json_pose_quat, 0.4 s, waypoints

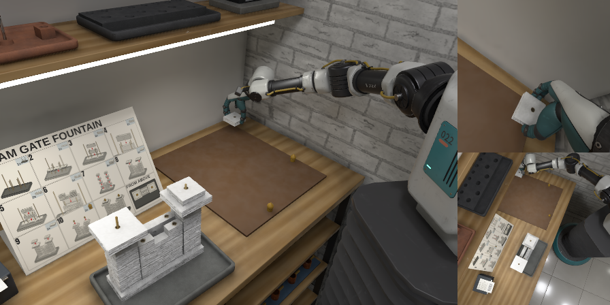R 271 -816 877, 0 0 -100, 58 -81 0, 59, tips 15 10 124, 23 84 125, 6 84 125, -10 41 57, -21 41 52. Base. Camera 549 431 1575, -17 -81 -56, -98 17 6
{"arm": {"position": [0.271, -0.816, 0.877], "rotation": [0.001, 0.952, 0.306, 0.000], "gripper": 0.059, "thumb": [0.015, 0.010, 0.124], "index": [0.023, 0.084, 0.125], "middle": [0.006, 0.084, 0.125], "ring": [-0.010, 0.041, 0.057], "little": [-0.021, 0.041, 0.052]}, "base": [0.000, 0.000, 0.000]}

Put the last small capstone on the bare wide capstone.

{"arm": {"position": [0.272, -0.816, 0.878], "rotation": [-0.001, 0.952, 0.306, 0.001], "gripper": 0.045, "thumb": [0.016, 0.031, 0.122], "index": [0.023, 0.073, 0.124], "middle": [0.006, 0.074, 0.123], "ring": [-0.010, 0.044, 0.056], "little": [-0.021, 0.041, 0.051]}}
